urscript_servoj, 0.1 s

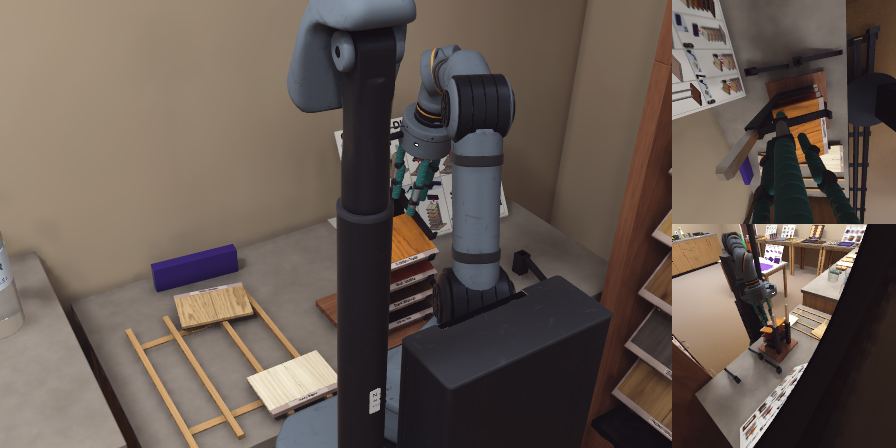R joints 67 -41 11 96 -12 70 11, 485 -287 276, 26 0 -97, -84 -50 -22, 44. Torso joints 703. Base. Camera -567 495 1037, 73 -43 -53, -51 -86 0
servoj([1.1702, -0.7124, 0.1877, 1.6798, -0.2106, 1.2279, 0.1967])
rq_move(167)
set_torso([0.703])
set_base([0.000, 0.000, 0.0000])

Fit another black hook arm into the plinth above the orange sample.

servoj([1.1677, -0.7089, 0.1875, 1.6704, -0.2164, 1.2425, 0.1921])
set_base([0.000, 0.000, -0.0002])
